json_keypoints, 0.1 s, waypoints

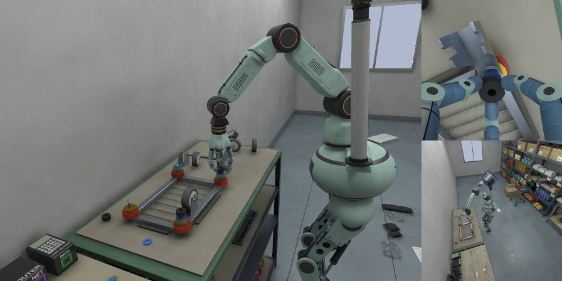R 421 295 107, 0 0 -100, -54 84 0, 26, tips 0 -21 146, 19 10 146, -18 10 146. Base. Camera 18 1272 607, 39 -86 -34, -92 -40 -4
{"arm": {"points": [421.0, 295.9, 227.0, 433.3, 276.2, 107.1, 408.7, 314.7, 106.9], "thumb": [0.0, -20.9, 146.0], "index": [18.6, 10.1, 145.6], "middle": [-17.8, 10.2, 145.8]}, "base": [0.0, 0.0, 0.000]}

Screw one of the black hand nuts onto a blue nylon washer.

{"arm": {"points": [421.1, 296.5, 226.9, 419.4, 280.6, 107.0, 422.3, 311.7, 106.8], "thumb": [0.0, -11.3, 142.4], "index": [6.2, 3.4, 140.4], "middle": [-5.9, 3.1, 139.7]}, "base": [0.0, -0.4, 0.000]}
